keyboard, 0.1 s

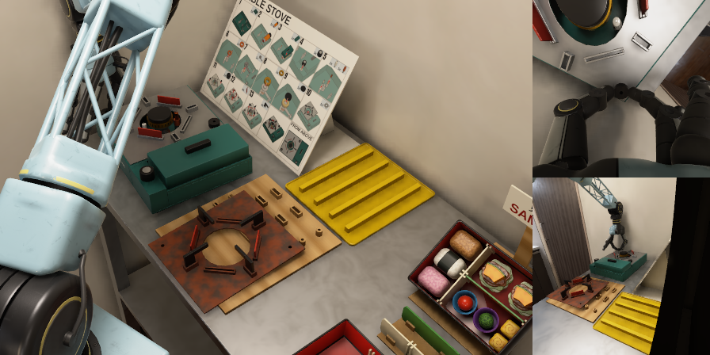R -372 875 1187, 0 100 -1, -49 -1 -87, 21, tips 0 -23 175, 30 112 167, 0 21 177, -30 110 169. Camera 969, 0 68 74, 100 -1 0

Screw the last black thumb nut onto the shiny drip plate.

> e10 x15 index 0 -2 1
